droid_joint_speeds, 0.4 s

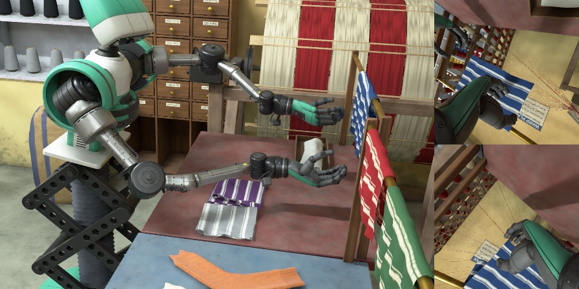R joints 51 14 -43 69 -51 -33 -94, 770 -130 974, 77 0 64, 64 0 -77, 49, tips 15 15 124, 21 79 125, 4 79 125, -13 80 122, -28 81 109. L joints 102 31 -106 82 -9 -44 -14, 771 129 1051, 86 39 31, -50 73 46, 50, tips 15 -14 125, 21 -79 126, 4 -79 125, -12 -80 121, -28 -82 109. Torso joints 211. Base. Camera 636 -1358 1513, -15 91 -39, 98 18 3

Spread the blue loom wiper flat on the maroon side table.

[0.08, -0.13, -0.02, -0.17, -0.10, 0.01, 0.07, 0.48, 0.000, 0.000, 0.000, 0.000, 0.000, 0.000, 0.000, 0.000, 0.000, 0.000, 0.000, 0.000, 0.000, 0.000, 0.000, 0.07, -0.08, -0.33, -0.12, -0.15, -0.07, -0.32, 0.48, 0.000, 0.000, 0.000, 0.000, 0.000, 0.000, 0.000, 0.000, 0.000, 0.000, 0.000, 0.000, 0.000, 0.000, 0.000, -0.004, 0.000, 0.000, 0.000]
